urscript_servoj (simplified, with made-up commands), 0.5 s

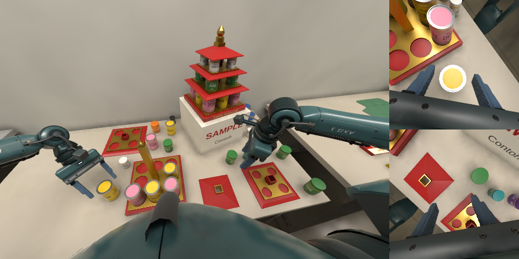R joints 70 73 -75 133 -97 81 0, 341 -237 901, 9 15 -98, 87 -50 0, 63. L joints 87 64 -109 99 -62 77 -109, 358 273 838, -38 -39 -84, -71 70 0, 72. Torso joints 364. Base. Head -10 44. Camera 110 -14 1295, 71 -12 -69, -17 -99 0
right: servoj([1.2164, 1.2683, -1.3137, 2.3298, -1.7007, 1.4057, 0.0013])
right: rq_move(108)
left: servoj([1.5118, 1.1257, -1.8991, 1.7294, -1.0755, 1.3432, -1.8988])
left: rq_move(88)
set_torso([0.364])
set_base([0.000, 0.000, 0.0000])
set_head([-0.1731, 0.7670])

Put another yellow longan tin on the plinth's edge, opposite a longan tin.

left: servoj([1.4234, 1.0840, -1.9111, 1.6684, -1.0971, 1.2724, -1.9488])
left: rq_move(159)
